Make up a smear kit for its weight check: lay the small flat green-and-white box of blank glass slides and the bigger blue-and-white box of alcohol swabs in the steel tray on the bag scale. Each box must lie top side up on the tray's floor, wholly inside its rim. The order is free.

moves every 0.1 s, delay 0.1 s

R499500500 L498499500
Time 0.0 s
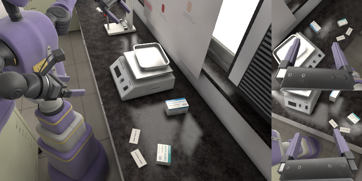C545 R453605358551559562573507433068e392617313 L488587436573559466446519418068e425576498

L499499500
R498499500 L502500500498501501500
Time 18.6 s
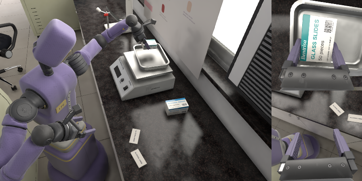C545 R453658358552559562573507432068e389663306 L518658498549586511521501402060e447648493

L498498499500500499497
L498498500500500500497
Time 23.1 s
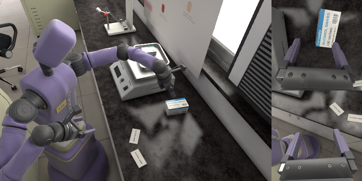C545 R453658358552559562573507432068e389663306 L546677421542590510521501402068e483639454

L507517483
L503509492500500500500
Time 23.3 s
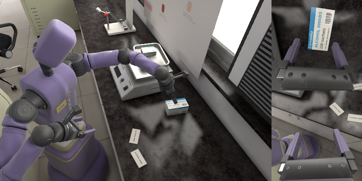C545 R453658358552559562573507432068e389663306 L548683415541591509520500402068e485641448

hold
hold
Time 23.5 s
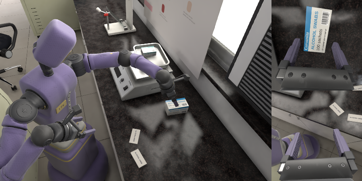C545 R453658358552559562573507432068e389663306 L549684413541591509520500402068e486642445

L499499501
hold
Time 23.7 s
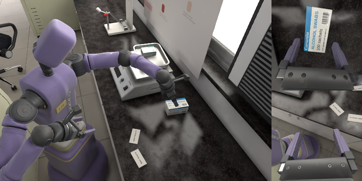C545 R453658358552559562573507432068e389663306 L549684414541591509520500402068e486642445

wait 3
L498499501
L498499502
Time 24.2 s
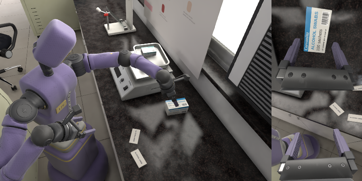C545 R453658358552559562573507432068e389663306 L549684413541591509520500402068e486642445

hold
hold
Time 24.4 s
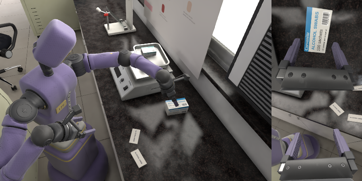C545 R453658358552559562573507433068e389663306 L549684414541591509520500402068e486642445

hold
L499511500
L501522500
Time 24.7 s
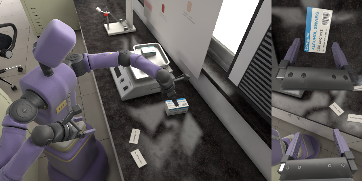C545 R453658358552559562573507433068e389663306 L549684414541591509520500402068e486642446

L504524501500500499500
L504521502
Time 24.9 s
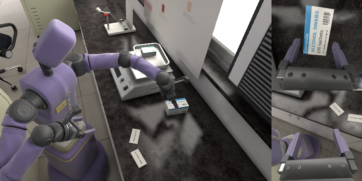C545 R453658358552559562573507432068e389663306 L550689414541591509520500402068e486645445

L503517502
L501511502
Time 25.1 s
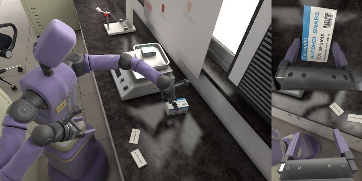C545 R453658358552559562573507432068e389663306 L551694414541591509520500402068e486647444

L499505501
L499501501
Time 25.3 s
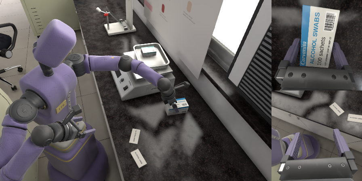C545 R453658358552559562573507432068e389663306 L552697414542591509520500402068e486649443

hold
hold
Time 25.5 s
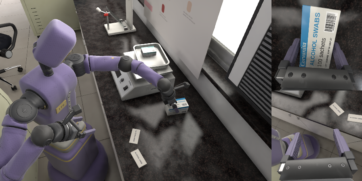C545 R453658358552559562573507432068e389663306 L552698414542590509520500402068e486649443

L497499500500500500497
hold
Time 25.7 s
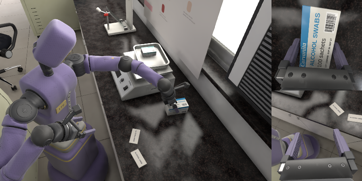C545 R453658358552559562573507432068e389663306 L552698414542590509520500402068e486649443

L498499501500500500497
L498499501500500500497
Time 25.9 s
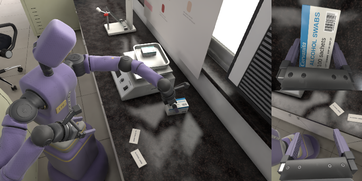C545 R453658358552559562573507432068e389663306 L552698414542591509520500402065e486649443

hold
L498499501500500500497
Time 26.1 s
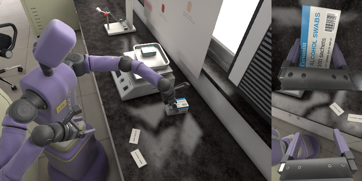C545 R453658358552559562573507432068e389663306 L552698414542591509520500402062e486649443

hold
L498499500500500500497
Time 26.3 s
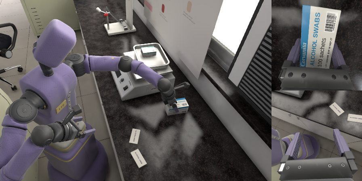C545 R453658358552559562573507433068e389663306 L552698414541591509520500402060e486649443

hold
L498499500500500500497
L498499501500500500497
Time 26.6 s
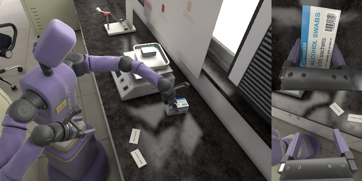C545 R453658358552559562573507433068e389663306 L552698414541591509520500402059e486649442

L498499501500500500497
L498499501500500500497
L498499501500500500497
L497499501500500500497
L497499501500500500497
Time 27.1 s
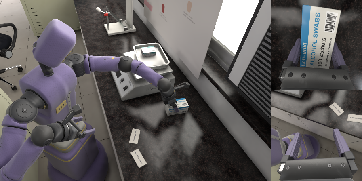C545 R453658358552559562573507432068e389663306 L552698414541591509520500402059e486649442

hold
L498496501500500500497
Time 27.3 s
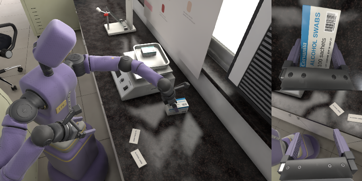C545 R453658358552559562573507433068e389663306 L552698414541591509520500402059e486649443

L496483504500500500497
L494469509500500500497
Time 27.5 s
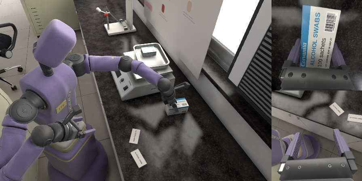C545 R453658358552559562573507433068e389663306 L552698414541591509520500402059e486649443

L490461516500500500497
L486459523500500500497
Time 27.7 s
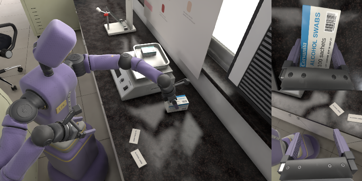C545 R453658358552559562573507433068e389663306 L551691416541591509520500402059e486646446

L484460528500500500497
L484461530500499500497
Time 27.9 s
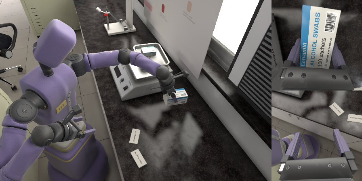C545 R453658358552559562574507433068e389663306 L550685419541591509520500402059e484642452

L483461530500499500497e488485522
L483462530500500500497
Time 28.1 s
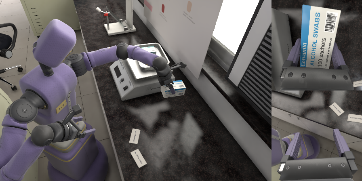C545 R453658358552559562574507433068e389663306 L546674427541591509521500402059e482639458

L483463531500500500497
L482464532500499500497
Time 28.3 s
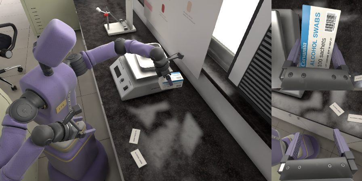C545 R453658358552559562574507433068e389663306 L542666434542591509521500402059e479636464

L481468535500499500497
L479473538501500500497
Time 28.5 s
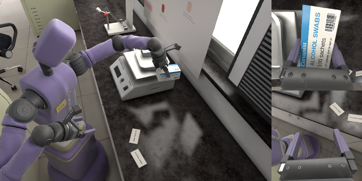C545 R453658358552559562573507433068e389663306 L538658441541591509521500402059e476634468

L478481541501500500497
L477489542500499500497
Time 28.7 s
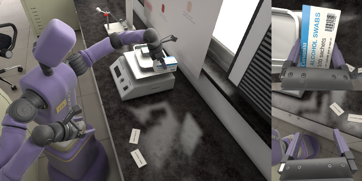C545 R453658358552559562574507433068e389663306 L534652449542591509521500402059e472634473

L478497541
L479503538
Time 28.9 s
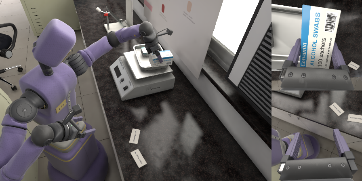C545 R453658358552559562574507433068e389663306 L530650459542590509522500402059e468636479

L482505531
L487505523
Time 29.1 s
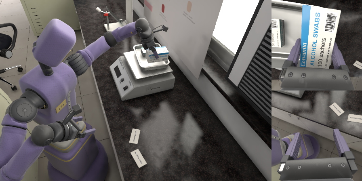C545 R453658358552559562573507433068e389663306 L525651467541591509522500402059e463639483

L492502512
hold
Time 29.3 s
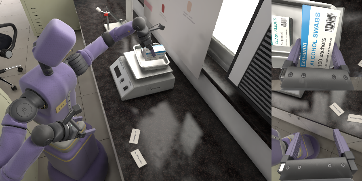C545 R453658358552559562573507433068e389663306 L523652472541591509522500402059e460641486

hold
L499499500
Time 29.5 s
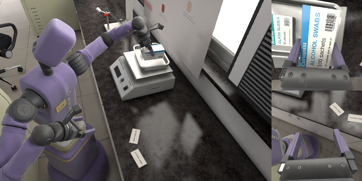C545 R453658358552559562573507433068e389663306 L522652473541591509522500402059e459641486

L499500501
L499507500
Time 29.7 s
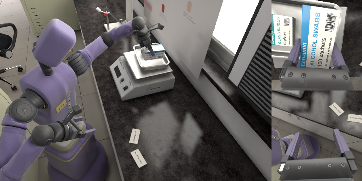C545 R453658358552559562573507432068e389663306 L522652474541591509522500402059e459641486

L500514500
L500516500
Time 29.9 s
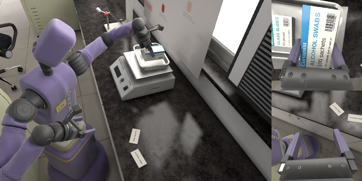C545 R453658358552559562573507432068e389663306 L522655474541591509522500402059e459642487

L499515500
L498512499
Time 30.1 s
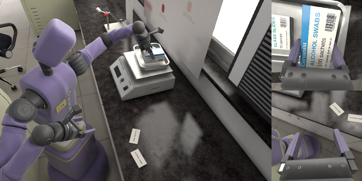C545 R453658358552559562573507432068e389663306 L523659474541591509522500402059e458643488

L498510499
L498508500
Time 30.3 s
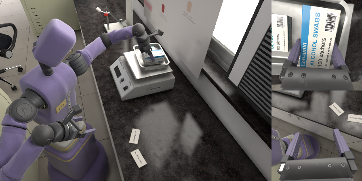C545 R453658358552559562573507432068e389663306 L523662474541591509522500402059e457644488

L498505500
hold
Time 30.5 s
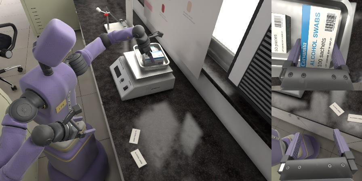C545 R453658358552559562573507432068e389663306 L522664474541591509522500402059e456644489

L499500499500500500510
hold
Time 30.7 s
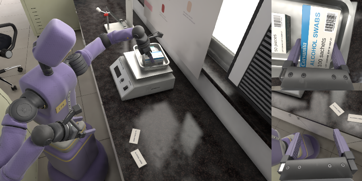C545 R453658358552559562573507432068e389663306 L522664474541591509522500402059e455645489

hold
hold
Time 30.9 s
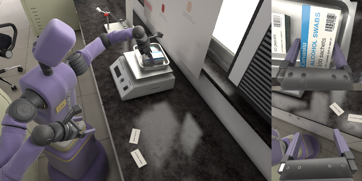C545 R453658358552559562573507432068e389663306 L522664474541591509522500402068e456645489

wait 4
L499498499
hold
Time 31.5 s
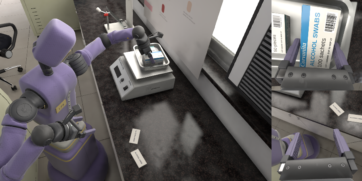C545 R453658358552559562573507432068e389663306 L523664474541591509522500402068e456645489

hold
hold
L496492499
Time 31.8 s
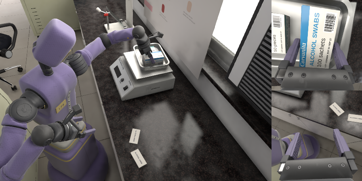C545 R453658358552559562573507432068e389663306 L523664473541591509522500402068e456644489

L494484498
L492479498
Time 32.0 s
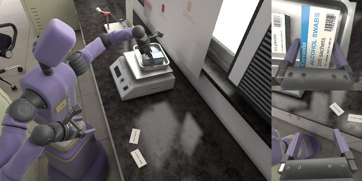C545 R453658358552559562573507432068e389663306 L522663473541591509522500402068e456644489

L491476498501500499500
L488474496502500496500
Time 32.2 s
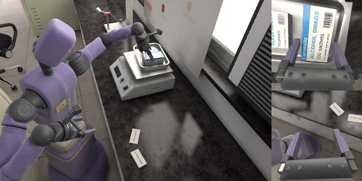C545 R453658358552559562573507432068e389663306 L521658473541591509522500402068e457643488

L486474495503500492500
L485479495505500488500
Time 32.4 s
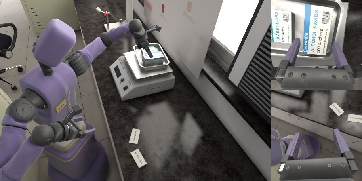C545 R453658358552559562573507432068e389663306 L519653472544589510522501402068e457643488

L485485494506500485500
L486487494507500483500
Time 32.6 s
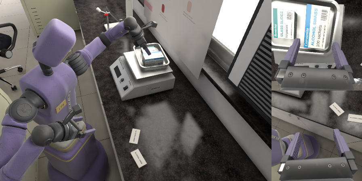C545 R453658358552559562573507433068e389663306 L515648471551585513522502402068e455643489

Re502500500 L486488494507500483500e490511505
L485488494506500483500
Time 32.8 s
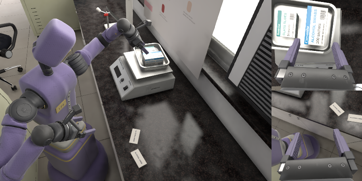C545 R453658358552559562573507433068e389663306 L513646470559579517522504403068e452645491

L485489494506500483500
L485489494507500484500
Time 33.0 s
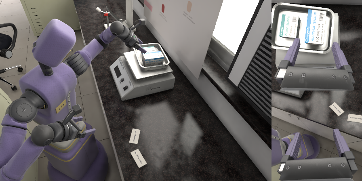C545 R453658358552559562573507433068e389663306 L509643469571567521523506403068e450648492

L485490494506500485500
L491494496504501491500
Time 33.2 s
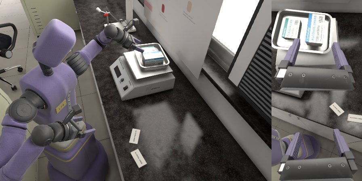C545 R453658358552559562573507433068e389663306 L506640468579556525524508403068e447650493

hold
L499499500500500500500
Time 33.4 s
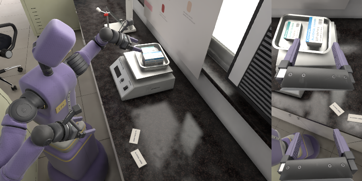C545 R453658358552559562573507433068e389663306 L504639467583549526525509404068e445651493

hold
hold
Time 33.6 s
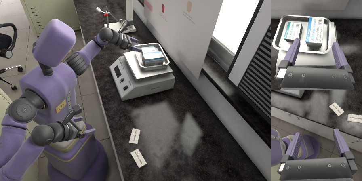C545 R453658358552559562573507432068e389663306 L504639467583549526524509404068e445651493

hold
hold
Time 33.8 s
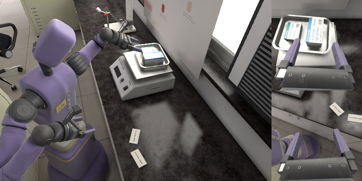C545 R453658358552559562573507432068e389663306 L504639467583549526525509404068e445651493

hold
hold
